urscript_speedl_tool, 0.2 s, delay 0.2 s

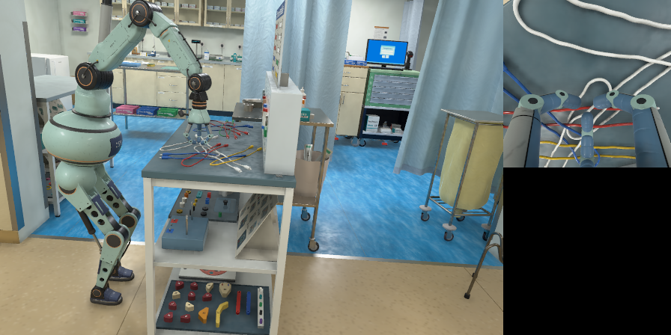R -192 443 1533, 0 100 0, 82 0 57, 21, tips 0 -18 132, 16 9 133, -16 9 133. Base. Camera 1336, 2 33 94, 100 -7 0

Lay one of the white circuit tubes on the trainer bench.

speedl(in_tool([0.006, -0.005, 0.066, 0.00, 0.00, -0.02]), a=5)
rq_move(217)
set_thumb([0.000, 0.000, 0.000])
set_index([0.000, 0.000, 0.000])
set_middle([0.000, 0.000, 0.000])
set_base([0.000, 0.000, 0.00])
